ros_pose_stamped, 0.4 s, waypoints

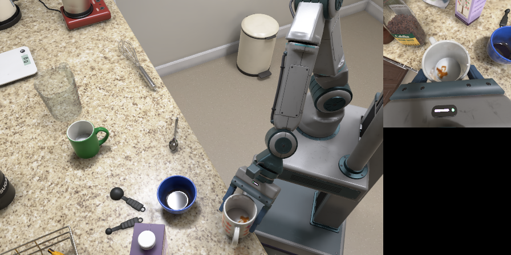R 225 490 51, 23 68 -70, 95 -32 -1, 82. Camera 212 889 921, 20 -58 -79, -94 -33 0
pose: {position: {x: 0.2252, y: 0.4896, z: 0.0508}, orientation: {x: -0.751, y: -0.534, z: -0.314, w: 0.228}}
gripper: {position: 0.0818}

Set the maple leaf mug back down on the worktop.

pose: {position: {x: 0.2251, y: 0.4893, z: 0.0520}, orientation: {x: -0.750, y: -0.536, z: -0.315, w: 0.225}}
gripper: {position: 0.0716}
